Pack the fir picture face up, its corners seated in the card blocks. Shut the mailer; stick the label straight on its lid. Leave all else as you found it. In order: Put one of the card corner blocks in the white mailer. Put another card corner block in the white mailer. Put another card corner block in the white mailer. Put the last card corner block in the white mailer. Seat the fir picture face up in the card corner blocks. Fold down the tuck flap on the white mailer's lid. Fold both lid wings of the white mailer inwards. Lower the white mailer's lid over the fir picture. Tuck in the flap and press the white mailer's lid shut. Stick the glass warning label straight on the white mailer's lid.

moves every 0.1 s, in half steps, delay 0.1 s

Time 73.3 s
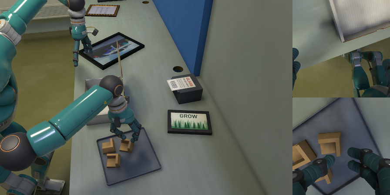C544 R483681385517599497597483482019t500481646i512518646m488518646e421630334 L428658481497598483482483403126t500575645i512426647m488426647e380606547

R500518500
R500530503
R500536503
R501536501
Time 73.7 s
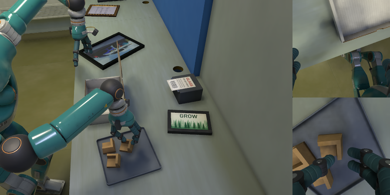C544 R483686386517599497597483482019t500481646i512518646m488518646e420633335 L428658481497598483482483403126t500575645i512426647m488426647e380606547

R500532500
R500524500
R500516500
hold
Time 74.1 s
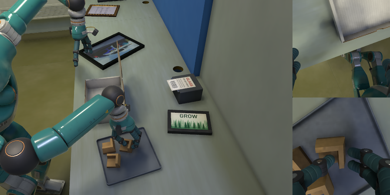C544 R484692386517599497597483482019t500481646i512518646m488518646e420636335 L428658481497598483482483403126t500575645i512426647m488426647e380606547

hold
hold
R500500500t500505500i500495500m500495500
hold
Rt500505500
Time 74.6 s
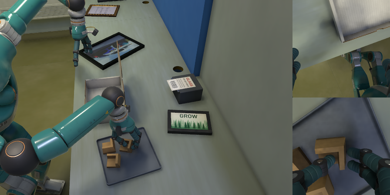C544 R483692386517599497597483482018t500482646i512517646m488517647e420637335 L428658481497598483482483403126t500575645i512426647m488426647e380606547

Rt500506500i500495500m500495500
Rt500505500i500495500m500495500
Rt500505500i500495500m500495500
Rt500502499i500499499m500499499
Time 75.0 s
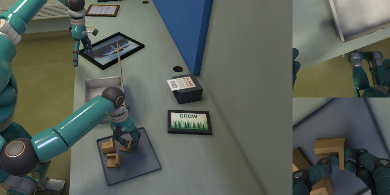C544 R483692386517599497597483482006t500488646i512512647m488511647e420637335 L428658481497598483482483403126t500575645i512426647m488426647e380606547

Rt500506497i500497498m500497498
Rt500509495i500494497m500494497
hold
R500492500i500493497m500493497
R500478500
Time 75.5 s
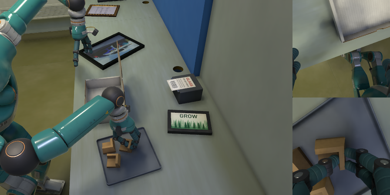C544 R483692386517599497597483482005t500490645i512512647m488512647e420637335 L428658481497598483482483403126t500575645i512426647m488426647e380606547

R499458501
R493436502t500508497
R478424509500496500500e500458489
R455428518500492500500e497460480
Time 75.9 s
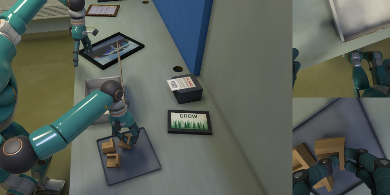C544 R483684386517599497597483482005t500489645i512511646m488511646e420633334 L428658481497598483482483403126t500575645i512426647m488426647e380606547

R439446536500488500500e497474486
R433468557500484500500e500488503
R437484578500482500500e508494529
R449496595500482500500e515498555
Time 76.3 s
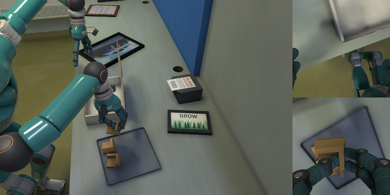C544 R471672394518598498598482491005t500489645i512511646m488511646e420627332 L428657481497598483482483403126t500575645i512426647m488426647e380606547

R458500606500484503500e515498572
R464498614501486501500
R470496617500488500500
R471498618500490500500
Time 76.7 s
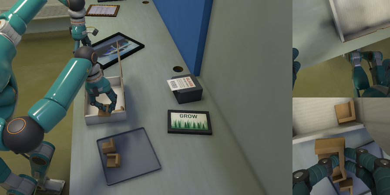C544 R461671416517598501598483503005t500489645i512511646m488511646e423626347 L428658481497598483482483403126t500575645i512426647m488426647e380606547

R476498620500492500500
R480502621501492499500
R490506619501490499500e477488615
R500510617500490500500e462486623
